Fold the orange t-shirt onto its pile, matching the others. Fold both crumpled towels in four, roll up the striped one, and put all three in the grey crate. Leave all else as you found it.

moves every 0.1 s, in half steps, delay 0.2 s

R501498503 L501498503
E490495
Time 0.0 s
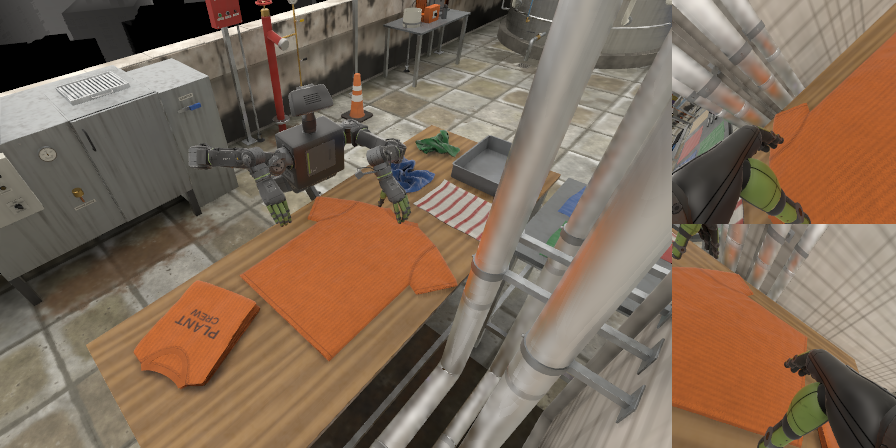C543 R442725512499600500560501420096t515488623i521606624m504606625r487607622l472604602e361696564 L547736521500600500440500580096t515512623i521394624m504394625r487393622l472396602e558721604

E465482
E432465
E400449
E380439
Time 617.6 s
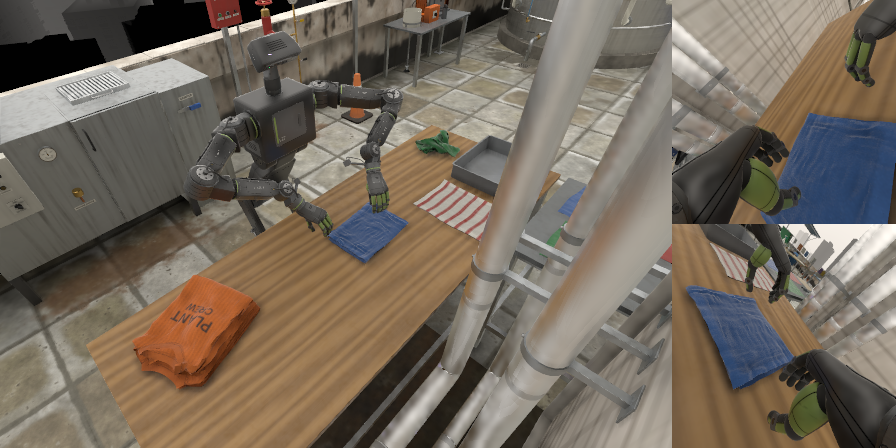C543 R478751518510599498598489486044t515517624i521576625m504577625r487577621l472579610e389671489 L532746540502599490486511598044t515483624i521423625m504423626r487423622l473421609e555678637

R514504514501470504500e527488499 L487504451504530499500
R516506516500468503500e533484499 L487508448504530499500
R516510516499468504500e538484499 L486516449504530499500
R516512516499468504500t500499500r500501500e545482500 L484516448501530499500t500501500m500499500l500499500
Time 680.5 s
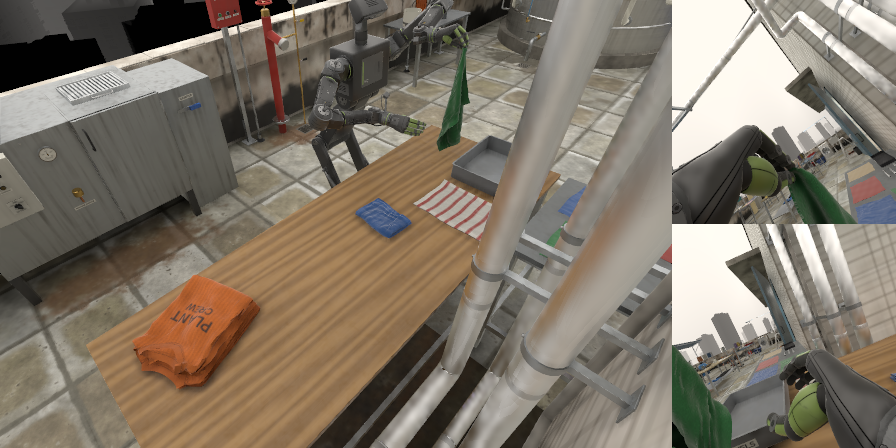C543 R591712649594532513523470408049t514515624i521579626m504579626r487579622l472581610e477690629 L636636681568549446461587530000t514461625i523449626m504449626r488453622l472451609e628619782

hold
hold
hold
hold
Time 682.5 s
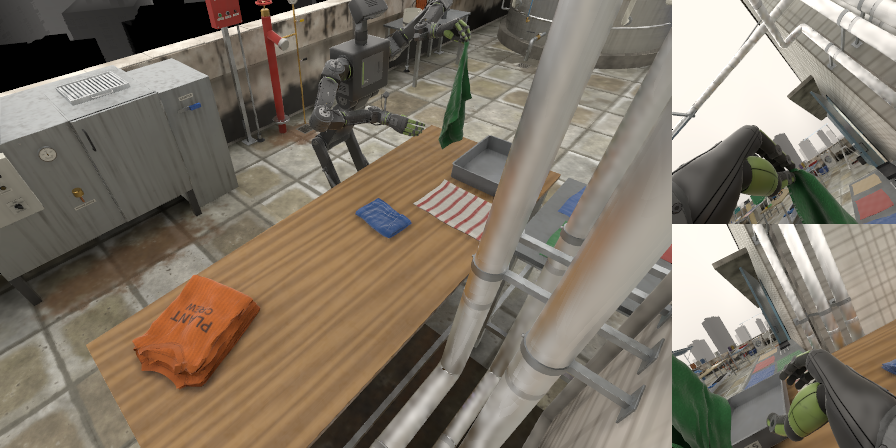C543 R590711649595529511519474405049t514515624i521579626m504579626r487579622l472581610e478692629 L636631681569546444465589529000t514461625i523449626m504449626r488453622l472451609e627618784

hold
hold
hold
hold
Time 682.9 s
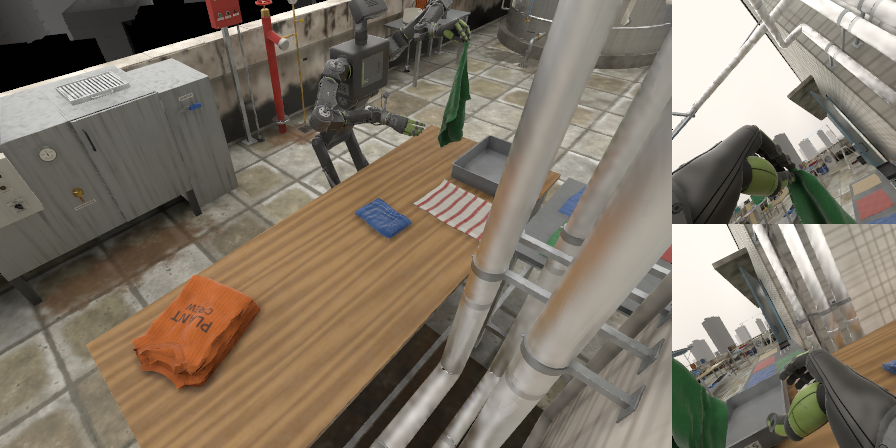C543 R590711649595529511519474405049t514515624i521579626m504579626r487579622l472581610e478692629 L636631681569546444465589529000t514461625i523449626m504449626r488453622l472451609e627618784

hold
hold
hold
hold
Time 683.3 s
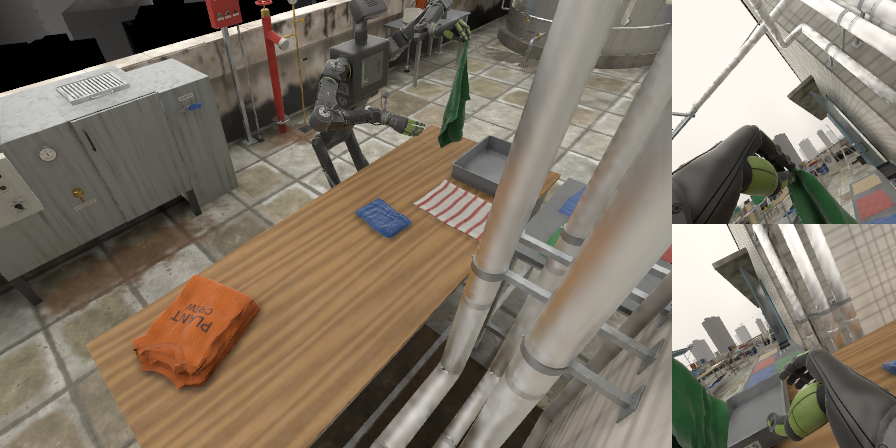C543 R590711649595529511519474405049t514515624i521579626m504579626r487579622l472581610e478692629 L636631681569546444465589529000t514461625i523449626m504449626r488453622l472451609e627618784

hold
hold
hold
hold
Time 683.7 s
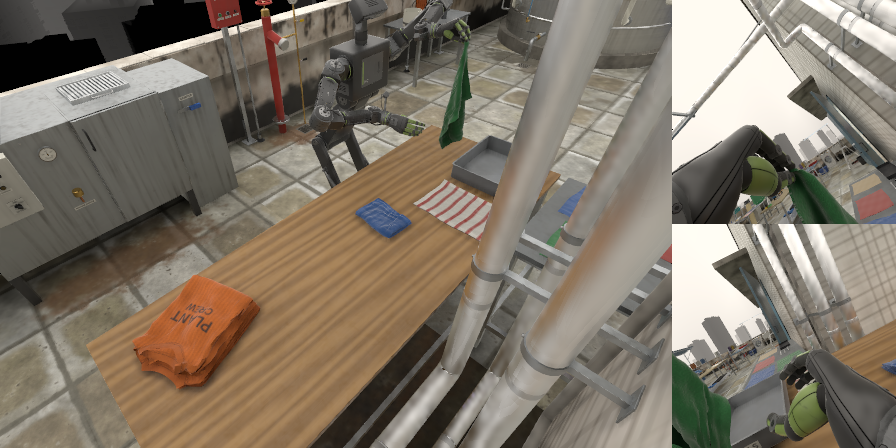C543 R590711649595529511519474405049t514515624i521579626m504579626r487579622l472581610e478692629 L636631681569546444465589529000t514461625i523449626m504449626r488453622l472451609e627618784

hold
hold
hold
hold
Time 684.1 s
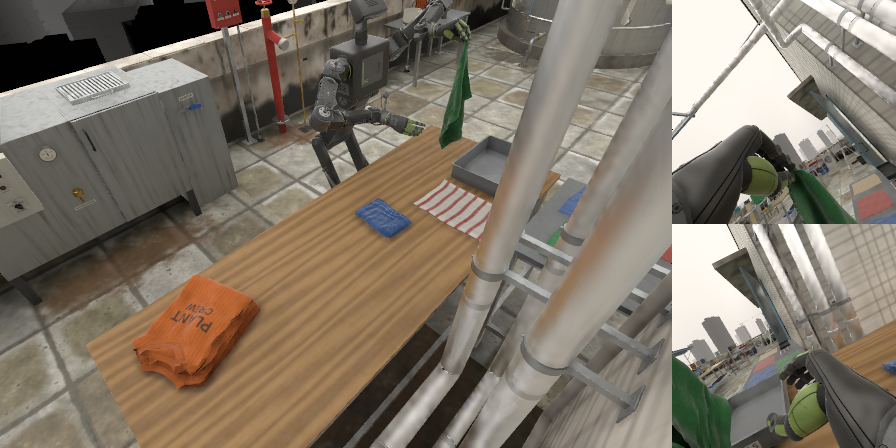C543 R590711649595529511519474405049t514515624i521579626m504579626r487579622l472581610e478692629 L636631681569546444465589529000t514461625i523449626m504449626r488453622l472451609e627618784

hold
hold
hold
hold
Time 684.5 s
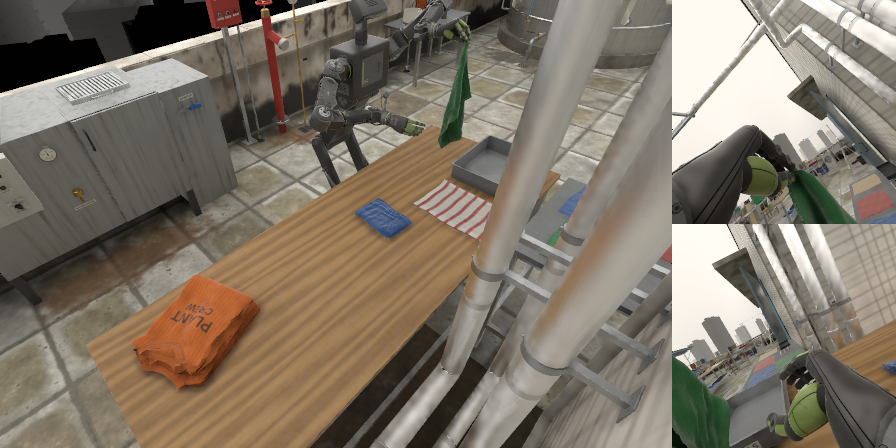C543 R590711649595529511519474405049t514515624i521579626m504579626r487579622l472581610e478692629 L636631681569546444465589529000t514461625i523449626m504449626r488453622l472451609e627618784

hold
hold
hold
hold
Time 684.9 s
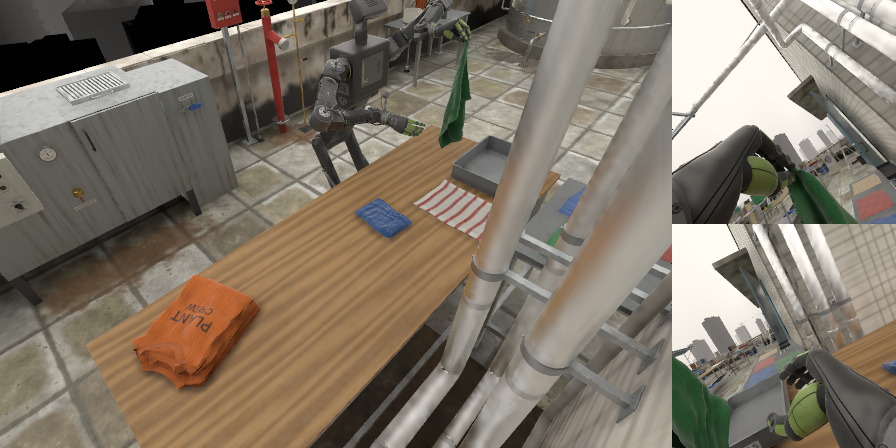C543 R590711649595529511519474405049t514515624i521579626m504579626r487579622l472581610e478692629 L636631681569546444465589529000t514461625i523449626m504449626r488453622l472451609e627618784

hold
hold
hold
hold
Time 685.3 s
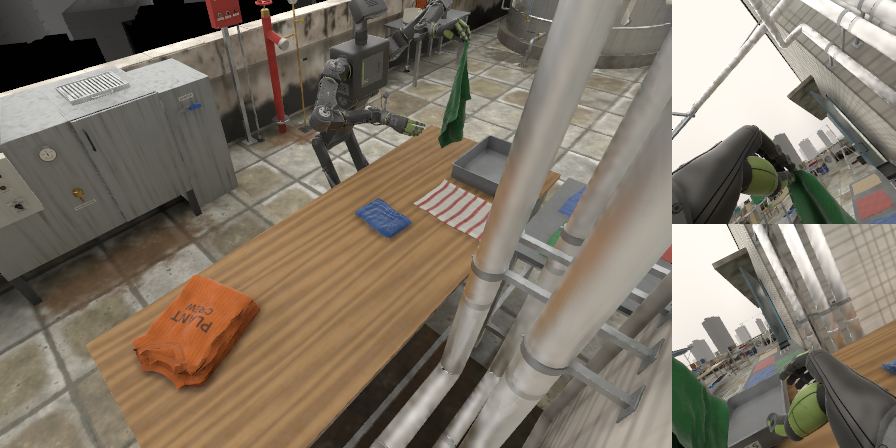C543 R590711649595529511519474405049t514515624i521579626m504579626r487579622l472581610e478692629 L636631681569546444465589529000t514461625i523449626m504449626r488453622l472451609e627618784

hold
hold
hold
hold
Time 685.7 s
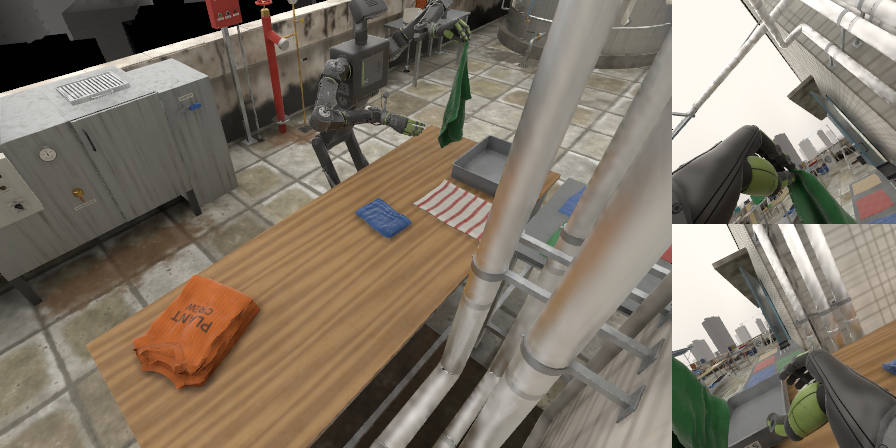C543 R590711649595529511519474405049t514515624i521579626m504579626r487579622l472581610e478692629 L636631681569546444465589529000t514461625i523449626m504449626r488453622l472451609e627618784

hold
hold
hold
hold
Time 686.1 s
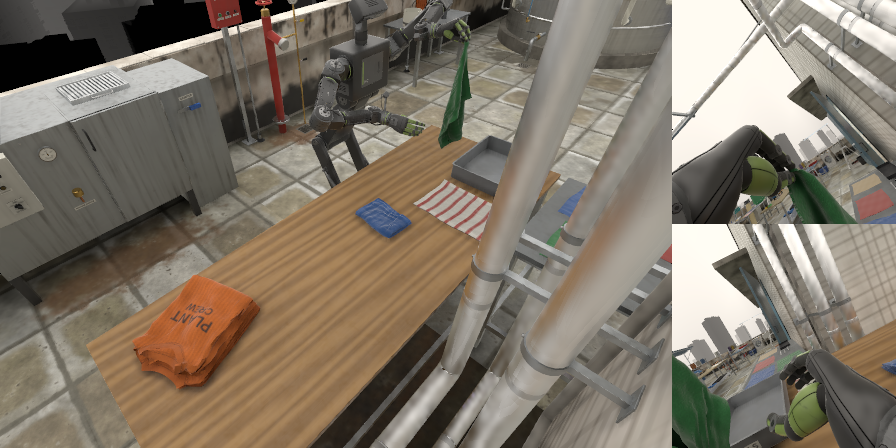C543 R590711649595529511519474405049t514515624i521579626m504579626r487579622l472581610e478692629 L636631681569546444465589529000t514461625i523449626m504449626r488453622l472451609e627618784

hold
R499494501500498500500 L499496504500506500500
R500492500501494501500 L496496507500514500500
R500490500503492500500 L497494511499520499500
R500490500501490499500 L496492513499524499500
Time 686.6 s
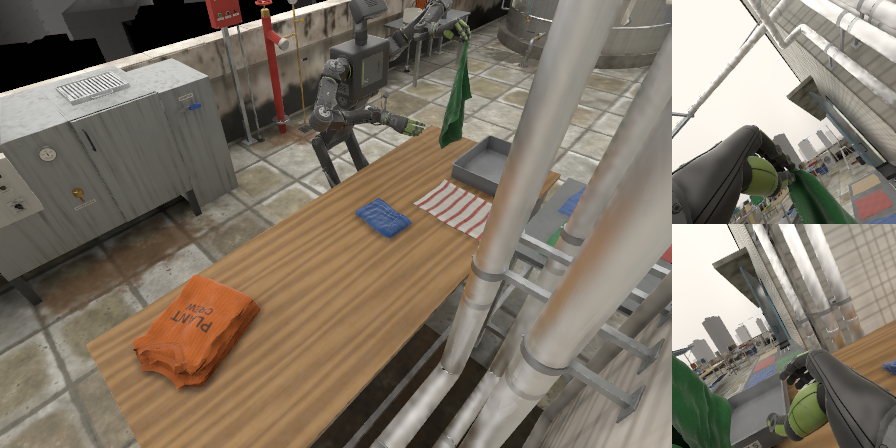C543 R590711649595529512520475405049t514515624i521579626m504579626r487579622l472581610e477691629 L636631681567546442466589530000t514461625i523449626m504449626r488453622l472451609e629620786

R500488500501488499500 L494492514500528500500
R500488500503488500500 L494492514500528500500
R501488499503488500500 L494494511500528500500e511532548
R500488497504488499500 L494494511500528500500e509532545
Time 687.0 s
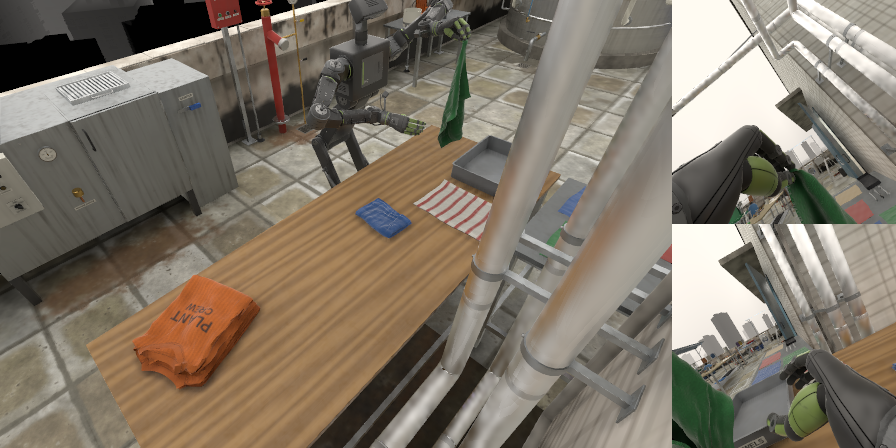C543 R591709649594529520528476407049t514515624i521579626m504579626r487579622l472581610e473688629 L635630683556545430472589536000t514461625i523449626m504448626r488453622l472451609e632627797

R499488496504488499500 L496492510500528500500e509534542
R499488499503488500500 L496492510500528500500e507534538
R500488500501488499500 L496494510500528500500
R501488499503488497500 L494494511499528501500
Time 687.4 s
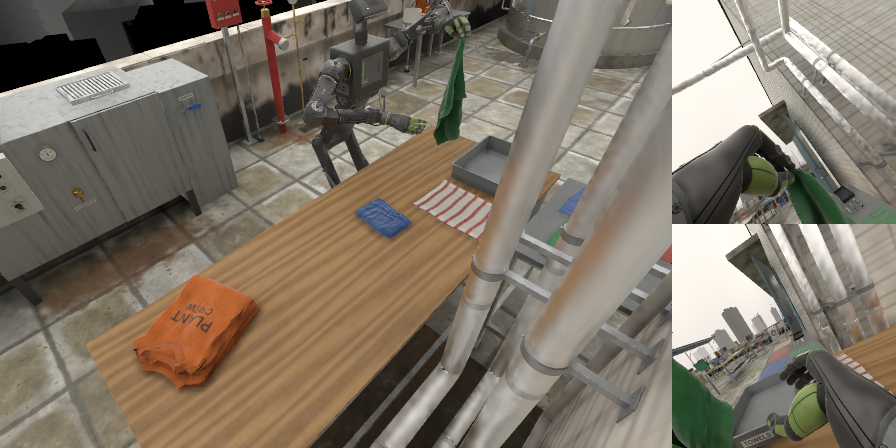C543 R591707648592528529535478409049t514515624i521579626m504579626r487579622l472581610e470686629 L634629684542545421479589540000t514461625i523449626m504448626r488453622l472451609e634632804

R501490499504488499500 L496492510499528501500
R500488497503488500500 L496492510500528500500
R499488499503490500500 L496492510500528500500
R499488499503490500500 L493492510500528500500
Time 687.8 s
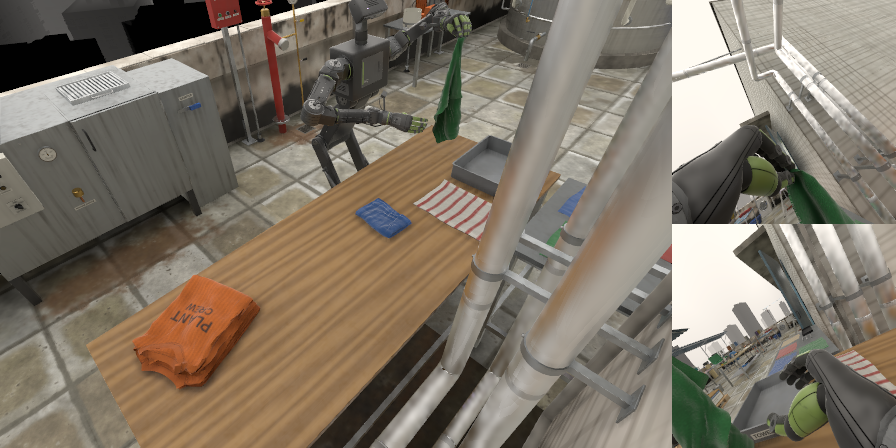C543 R591705648588526539544480413049t514515624i521579626m504579626r487579622l472581610e467684630 L632628686522545414489589544000t514461625i523449626m504448626r488453622l472451609e635640812

R500488500501488499500 L494494508500528500500
R501488499503488497500 L496492510500528500500
R500490497504488499500 L494492508500528500500
R499488499503488500500 L494492508500528500500
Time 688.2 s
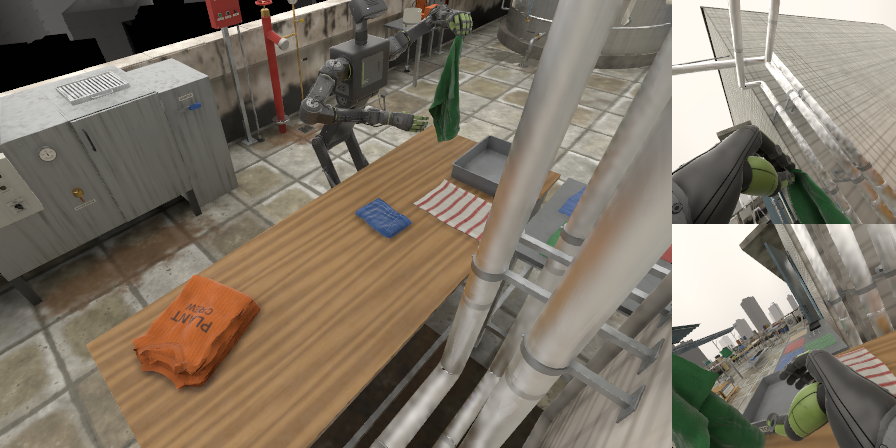C543 R591703648585525546551481416049t514515624i521579626m504579626r487579622l472581610e466683630 L631627687506546411497589545000t514461625i522449626m504448626r488453622l472451609e635642814

R499488499503488500500 L494492508500528500500
R501488499503488497500 L494492508499528501500
R501490499504488499500 L494494508499528501500
R500490500503488500500 L496494507500528500500
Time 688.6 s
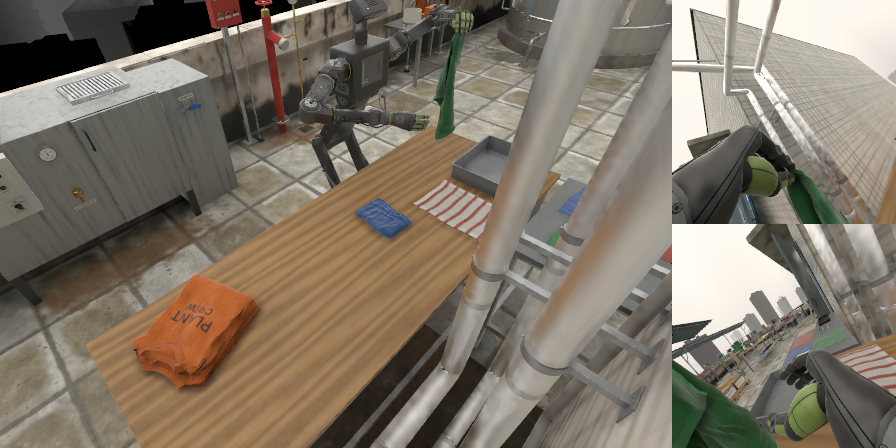C543 R592701648580523555559483421049t514515624i521579626m504579626r487579622l472581610e465684631 L630626689485546412508589545000t514461625i522449626m504448626r488453622l472451609e635641814

R500488500501488499500 L496494507500528500500
R500488500504488499500 L493492507500528500500
R501488499504488499500 L493492507500528500500
R500488500503488500500 L494492506500528500500
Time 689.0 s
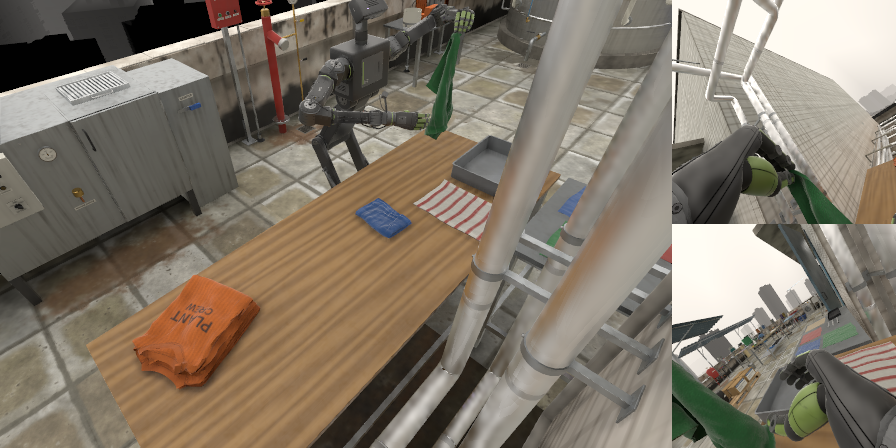C543 R592699648575522562565484426049t515515624i521579626m504579626r487579622l472581610e465686631 L629625690469545416516589542000t514461625i522449626m504448626r488453622l472451609e636641811

R500490500503490500500 L496494507500526500500
R500488500501490499500 L494494506500528500500
R501488499501488499500 L493492507500528500500
R501488499504488499500 L494492506500528500500
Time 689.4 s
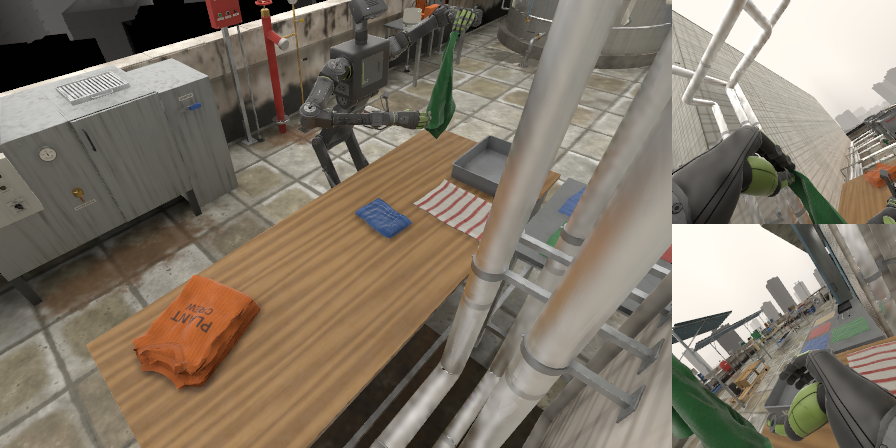C543 R592697647570520569571486431049t515515624i521579626m504579626r487579622l472581610e466690632 L627624692452546425525589538000t514461625i522449626m504448626r488453622l472451609e637639805

R500488500504488499500 L494492506501528501500
R500488500503488500500e514522503 L493494504501528501500
R501488501503488500500e517524503 L492492506500528500500
R501490501504488499500e517516500 L494494506500526500500
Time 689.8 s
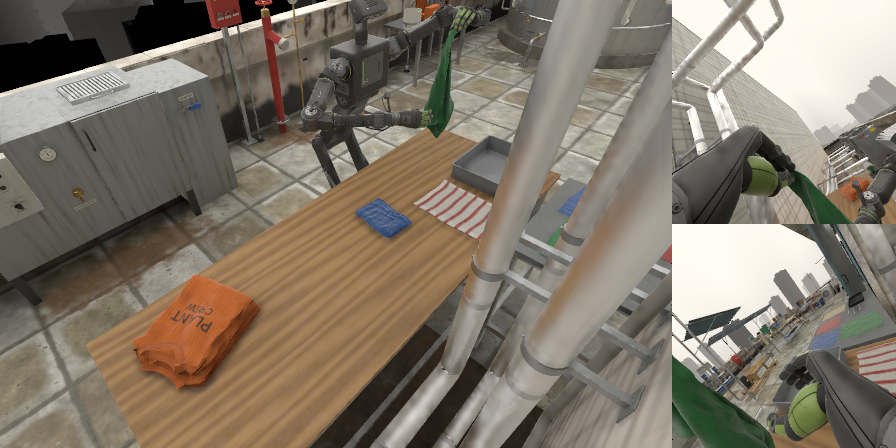C543 R592694647562518576578487439049t515515624i521579626m504579626r487579622l472581610e468694632 L626623693436546439533589532000t514461625i522449626m504448626r488453622l472451609e639638794

R500490500503488497500e517514500 L494494506499526501500
R500488500501488499500 L492492506499526501500
R500490500503492500500 L493494504500522500500
R500490500501494499500 L496496504500516500500
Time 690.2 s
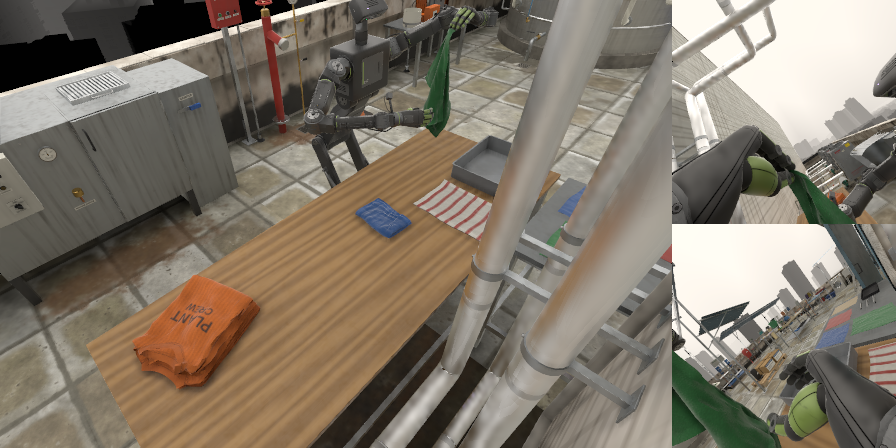C543 R592693647555516582583488446049t515515624i521579626m504579626r487579622l472581610e472697632 L624622695424545453539589524000t514461625i522449626m504448626r488453622l472451609e640637784

L496496504500510500500
hold
hold
hold
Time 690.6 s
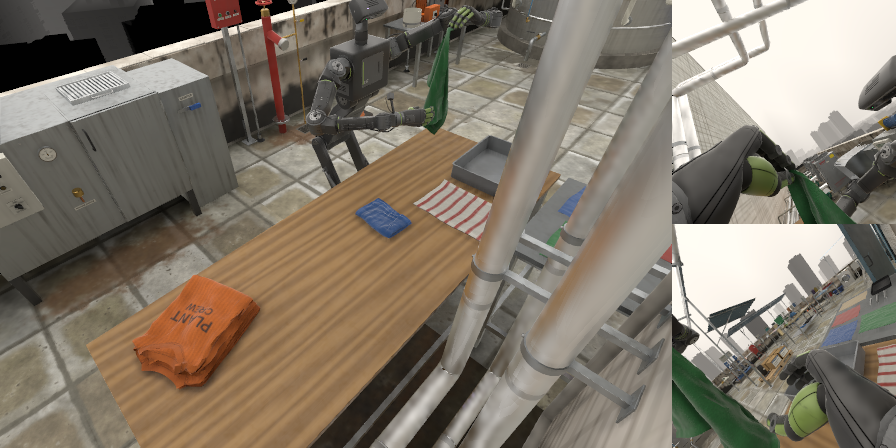C543 R593691647552515584585488449049t515515624i521579626m504579626r487579622l472581610e473698632 L623621695420546461541589520000t514461625i522449626m504448626r488453622l472451609e640638780

hold
hold
hold
hold
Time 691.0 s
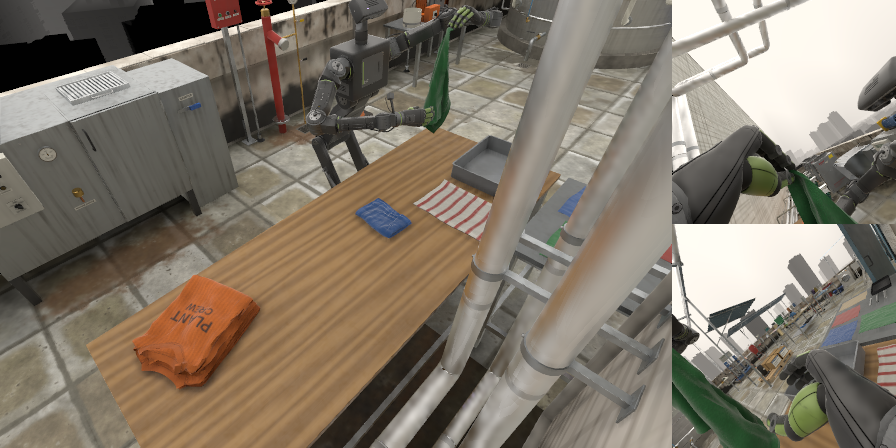C543 R593691647552515584585488449049t515515624i521579626m504579626r487579622l472581610e473698632 L623621695420546461541589520000t514461625i522449626m504448626r488453622l472451609e640638780

hold
hold
hold
hold
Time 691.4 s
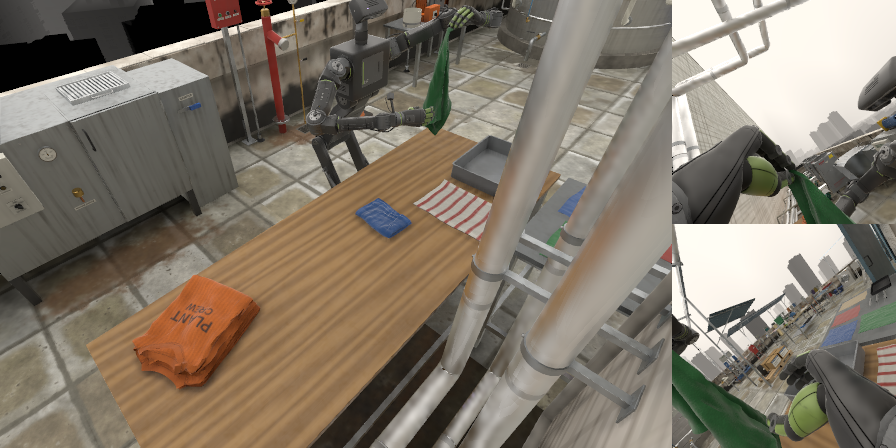C543 R593691647552515584585488449049t515515624i521579626m504579626r487579622l472581610e473698632 L623621695420546461541589520000t514461625i522449626m504448626r488453622l472451609e640638780

hold
hold
hold
hold
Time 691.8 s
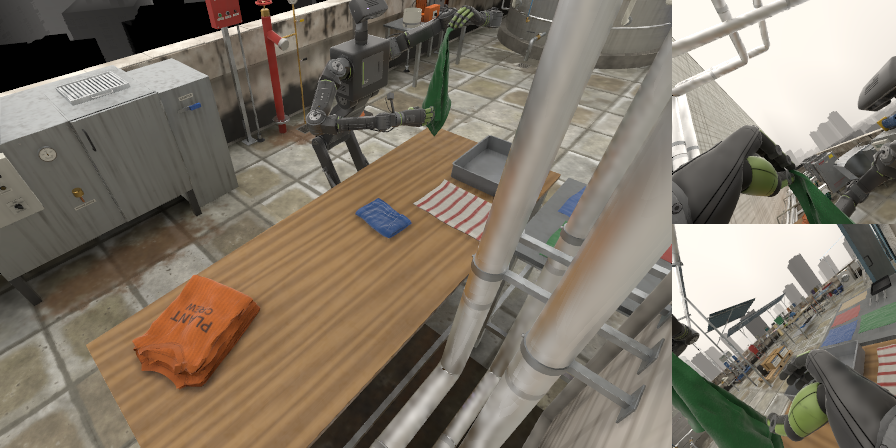C543 R593691647552515584585488449049t515515624i521579626m504579626r487579622l472581610e473698632 L623621695420546461541589520000t514461625i522449626m504448626r488453622l472451609e640638780

hold
hold
hold
hold
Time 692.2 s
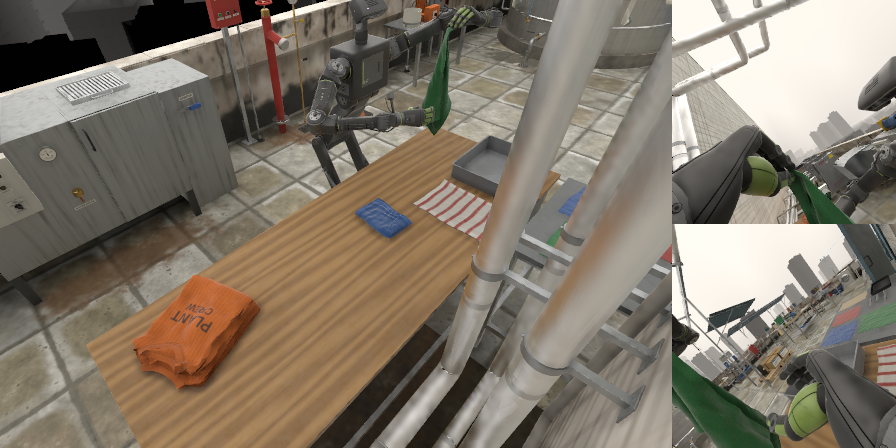C543 R593691647552515584585488449049t515515624i521579626m504579626r487579622l472581610e473698632 L623621695420546461541589520000t514461625i522449626m504448626r488453622l472451609e640638780

hold
hold
hold
hold
